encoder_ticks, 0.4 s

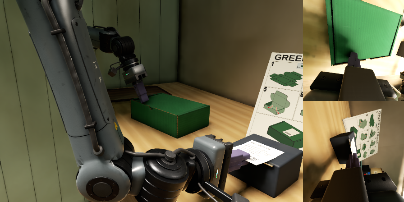R joints -10 37 -52 46 59 33 -18, 343 -454 85, 98 13 -16, 16 2 99, 0. L joints 1 17 -41 92 -29 -52 79, 363 18 90, 24 -33 -91, 6 -93 35, 0. Torso joints 640. Base. Camera -12 -736 322, 46 85 -28, 88 -48 0
1931,2473,1457,2574,2720,2421,1848,0,2063,2246,1578,3089,1718,1452,2948,0,640,0,0,2048

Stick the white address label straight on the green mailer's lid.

1848,2620,1377,2870,2786,2268,1764,0,2063,2248,1577,3088,1722,1454,2946,0,639,0,0,2048
